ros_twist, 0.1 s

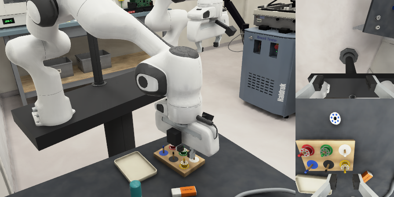R 764 -253 66, 1 0 -100, 100 0 1, 29. L 557 99 256, 0 0 -100, 0 -100 0, 80. Camera 1192 -709 516, -71 56 -42, 64 77 -6

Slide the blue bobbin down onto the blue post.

right_twist: {linear: {x: -0.027, y: 0.160, z: 0.011}, angular: {x: 0.00, y: 0.00, z: 0.00}}
right_gripper: {position: 0.029}
left_twist: {linear: {x: 0.000, y: -0.002, z: 0.000}, angular: {x: 0.00, y: 0.00, z: 0.00}}
left_gripper: {position: 0.080}
